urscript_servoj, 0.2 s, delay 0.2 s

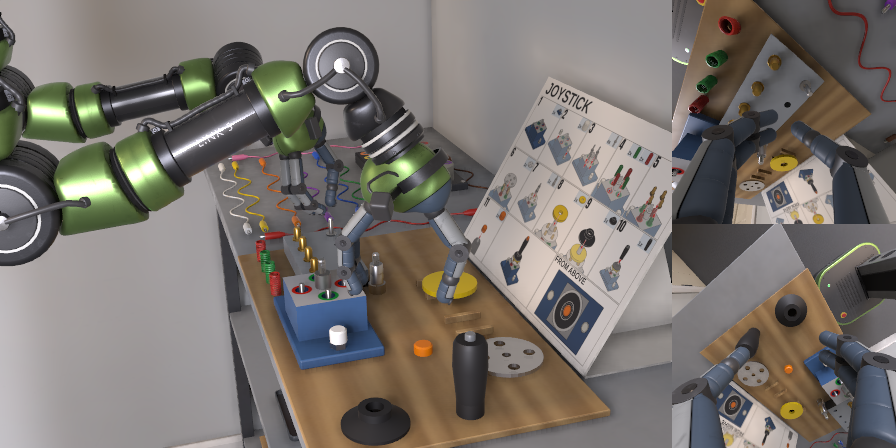R joints 4 4 110 -15 -81 -156, 519 -279 181, -6 3 -100, -86 50 7, 76, tips 0 -47 146, 12 46 147, -12 46 147. L joints -8 -5 104 -24 -56 -129, 533 178 109, 22 -14 -97, 84 53 11, 15, tips 0 16 145, 12 -15 146, -12 -15 146. Torso joints 776. Base. Camera 272 -1111 601, 20 91 -37, 97 -23 -6
servoj([0.0772, 0.0673, 1.9176, -0.2622, -1.4139, -2.7274]) # right
rq_move(100) # right
set_thumb([0.000, -0.047, 0.146]) # right
set_index([0.012, 0.046, 0.147]) # right
set_middle([-0.012, 0.046, 0.147]) # right
servoj([-0.1425, -0.0942, 1.8217, -0.4152, -0.9837, -2.2596]) # left
rq_move(226) # left
set_thumb([0.000, 0.016, 0.145]) # left
set_index([0.012, -0.015, 0.146]) # left
set_middle([-0.012, -0.015, 0.146]) # left
set_torso([0.776])
set_base([0.000, 0.000, 0.0000])

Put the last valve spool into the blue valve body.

servoj([0.0773, 0.0667, 1.9187, -0.2624, -1.4141, -2.7278]) # right
rq_move(99) # right
set_thumb([0.000, -0.048, 0.145]) # right
set_index([0.012, 0.047, 0.147]) # right
servoj([0.0017, -0.0702, 1.7096, -0.2683, -0.8132, -2.4781]) # left
set_thumb([0.000, 0.017, 0.145]) # left
set_index([0.012, -0.014, 0.146]) # left
set_middle([-0.012, -0.015, 0.147]) # left
set_base([0.000, 0.000, 0.0001])
